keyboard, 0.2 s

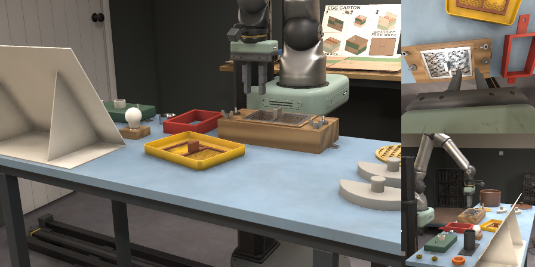R 126 259 1292, 0 100 0, -84 0 54, 30. Base. Camera 385, -1 28 96, 100 4 0

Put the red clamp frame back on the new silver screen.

> a41 w29
